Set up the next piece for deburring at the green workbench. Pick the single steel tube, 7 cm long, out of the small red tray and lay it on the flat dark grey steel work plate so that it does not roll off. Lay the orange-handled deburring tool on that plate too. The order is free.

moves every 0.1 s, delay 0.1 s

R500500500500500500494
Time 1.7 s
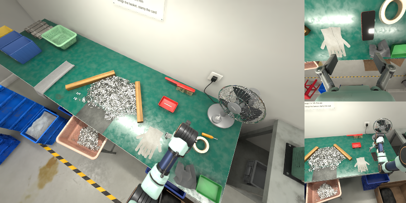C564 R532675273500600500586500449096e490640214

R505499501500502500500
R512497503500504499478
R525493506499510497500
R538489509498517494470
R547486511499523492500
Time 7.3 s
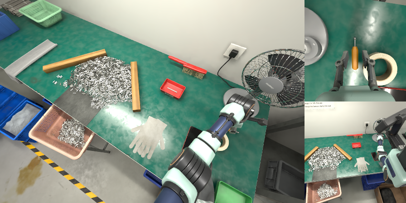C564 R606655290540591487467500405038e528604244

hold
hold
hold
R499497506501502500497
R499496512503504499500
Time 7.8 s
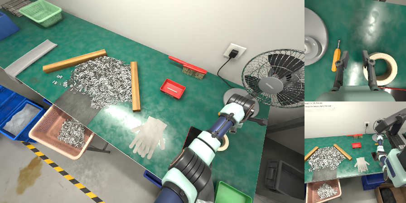C564 R606655291540591486466501406036e528603245

R499507516505505498500
R498522515506505498500
R498524509504503498500
R500517504502501499500
R500511501
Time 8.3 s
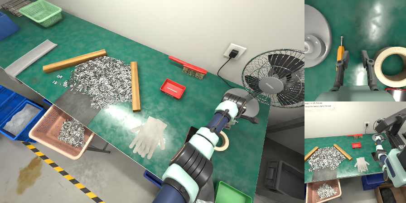C564 R605662297542590490460508409035e528599248

R500505500
hold
hold
hold
R500501500500500500464
hold
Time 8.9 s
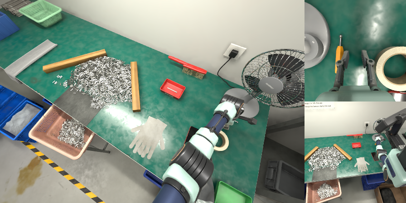C564 R605664297542590490460509409035e528599248

R500500500
hold
hold
hold
R500499500
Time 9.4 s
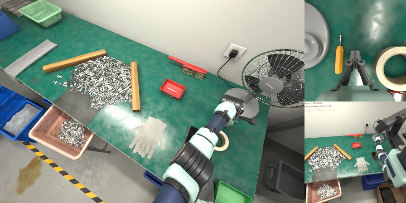C564 R605664297542590490460509409000e528599248

R500491500
R500482500
R498469500
R496460500
R493465501
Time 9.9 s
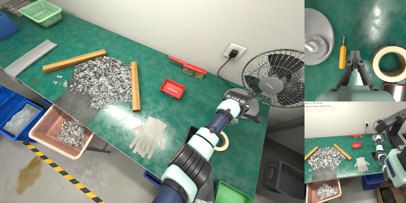C564 R604651297542590491460509409000e527602247

R492478501
R495490500
hold
R500499500
hold
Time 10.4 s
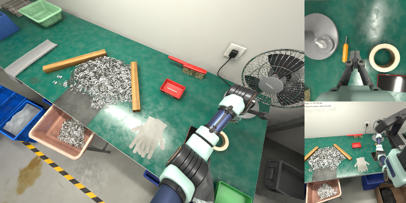C564 R602645297542590491460509409000e526603247

R500499501500500500536
R503496505501501500500
R506491511502501499500
R510483520505503498500
R513477525507504497500
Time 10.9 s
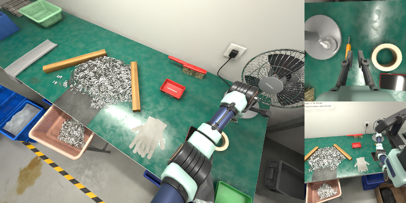C564 R604641302543590493458513410028e528597250

R513479522506503497500
R508487514503502498500
R503494506
R501498502
hold
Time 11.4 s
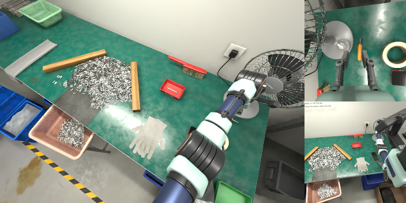C564 R608635309545589496455519413036e531587254

hold
hold
R500505500e500506499
R500512500e500514499
R500520500e500521499
R500524500e500523499
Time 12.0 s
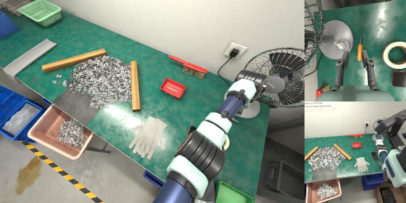C564 R608635309545589496455519413036e531588254

R500528500e500524499
R500526500e500523499
R500525500e500524499
R500522500e500523499
R500516500e500522500
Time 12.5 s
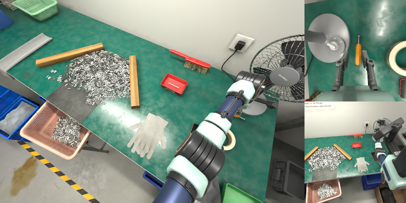C564 R608636309545589496455519413036e531588254

R500509500e500515500
Re500504500
hold
hold
R500501500
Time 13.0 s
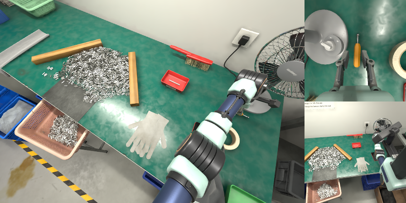C564 R608634309545589496455519413036e531587254

hold
R500504500
R499511500
R499516500
R500516501
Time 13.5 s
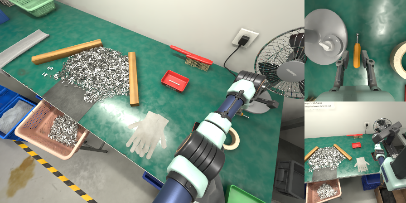C564 R608638309545589496455519413036e530587254

R500511501
R500506500
hold
hold
R500500500501499500464
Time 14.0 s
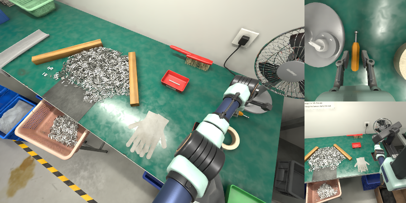C564 R608642309545589496455519413036e531587254

R500500500
R500501500500500500500
hold
R500498500
R500491499
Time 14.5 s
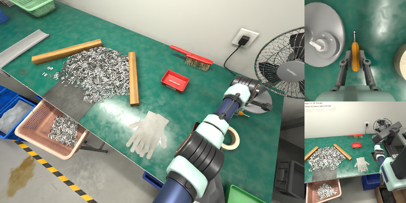C564 R608642309546589497456519412021e530588254

R499482500
R498468501
R496460500
R494467500
R493479501
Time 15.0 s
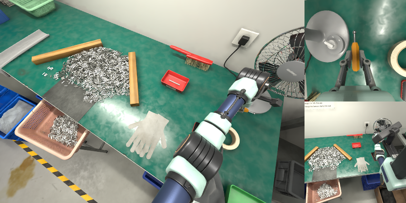C564 R607627309546589497456520412021e530588254

R495491500
R498497500
hold
hold
hold
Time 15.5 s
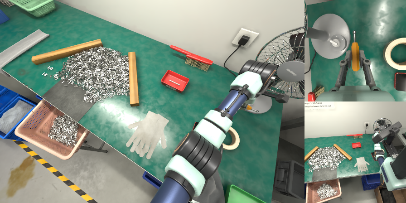C564 R605624309545589497456519412021e529588254

B497503500
B492509500
B487516500
B482522500
B477527500
